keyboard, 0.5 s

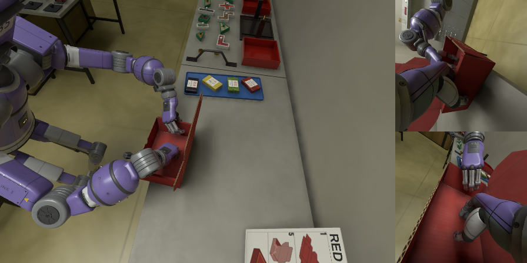R -81 731 337, 1 100 0, 48 -1 88, 42, tips 14 20 124, 20 77 125, 4 77 125, -13 77 121. L -36 706 480, 55 82 -18, 31 1 95, 21, tips 17 -29 123, 21 -65 124, 4 -65 124, -12 -65 122. Base. Camera 1528, 5 83 55, 100 -6 0

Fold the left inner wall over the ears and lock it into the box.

R> r1 z2 L> f11 w1 i3 q2 j5 x20 thumb 0 -15 -5 index 0 7 -2 middle 1 5 -1 ring 0 3 0
